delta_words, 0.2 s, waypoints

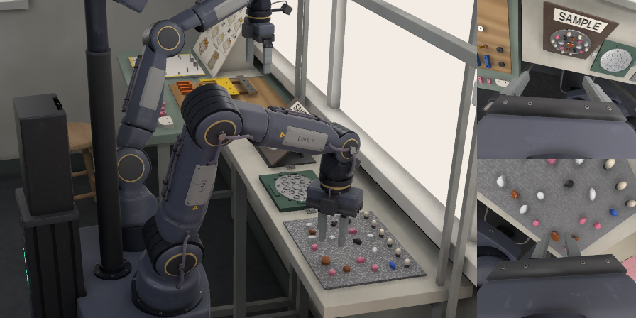R 207 803 1378, 0 100 0, 89 0 -46, 33. L 59 598 1988, 0 100 0, 37 0 -93, 110. Base. Camera 857, 0 41 91, 100 -1 0

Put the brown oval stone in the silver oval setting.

R left 10 down 13 near 12 ccw 8 L right 0 B500500500
